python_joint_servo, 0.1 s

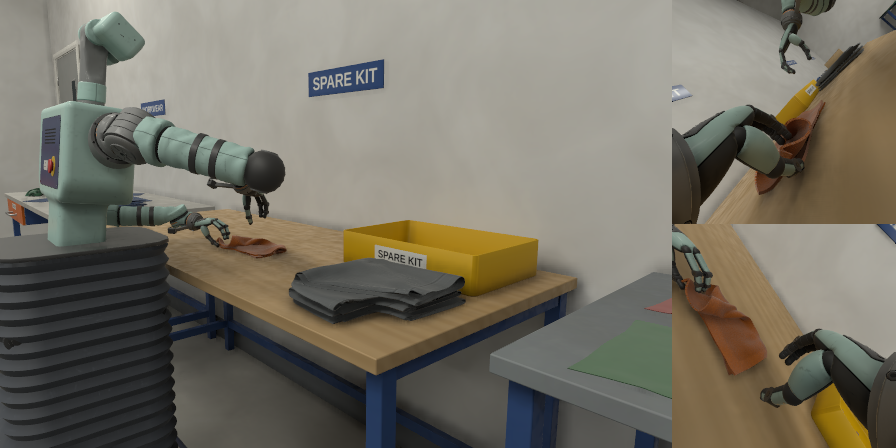R joints 57 61 -60 134 54 -80 88, 440 -109 137, 16 7 -99, 89 42 17, 47, tips 13 9 104, 18 69 105, 4 69 105. L joints 12 42 -21 100 123 -44 -65, 450 151 28, 30 -57 -76, -36 67 -64, 32, tips 13 -17 104, 18 -61 105, 4 -61 105. Torso joints 249. Base. Camera -288 -1369 349, 63 76 -16, 77 -63 0
right.servo_j([1.003, 1.064, -1.045, 2.336, 0.948, -1.404, 1.527])
right.gripper.move(0.047)
right.move_thumb(0.013, 0.009, 0.104)
right.move_index(0.018, 0.069, 0.105)
right.move_middle(0.004, 0.069, 0.105)
left.servo_j([0.207, 0.725, -0.367, 1.740, 2.148, -0.765, -1.132])
left.gripper.move(0.032)
left.move_thumb(0.013, -0.017, 0.104)
left.move_index(0.018, -0.061, 0.105)
left.move_middle(0.004, -0.061, 0.105)
torso.move(0.249)
base.move(0.000, 0.000, 0.000)

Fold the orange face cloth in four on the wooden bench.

right.move_index(0.018, 0.070, 0.105)
left.servo_j([0.219, 0.749, -0.387, 1.750, 2.117, -0.748, -1.092])
left.gripper.move(0.023)
left.move_thumb(0.013, -0.021, 0.104)
left.move_index(0.018, -0.055, 0.105)
left.move_middle(0.004, -0.056, 0.105)
